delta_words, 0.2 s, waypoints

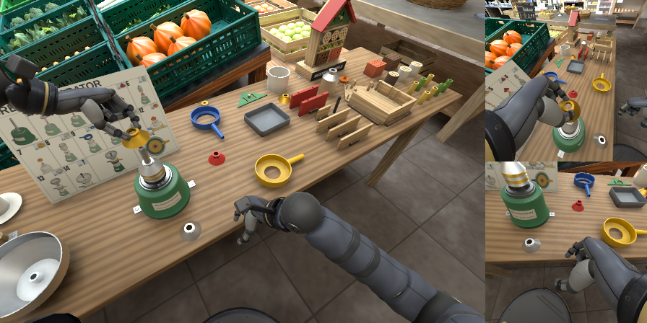R -9 556 238, -42 87 -26, -17 21 96, 35, tips 15 12 124, 15 82 126, 6 44 74, -10 40 66, -21 39 60. L -248 342 373, 55 82 -16, -31 2 -95, 11, tips 15 -29 124, 15 -65 125, 6 -45 62, -10 -43 56, -22 -42 51. Base. Head 6 50. Camera 1405, 0 77 64, 100 0 0

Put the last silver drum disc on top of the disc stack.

R left 50 up 11 away 12 tipaway 4 ccw 6 tipleft 4t500500500i500500500m500500500r500500500l499500499 L right 1 tipaway 0 close 11t501489497i502511497m500500500r500500500l501501500 B500500500 E496501
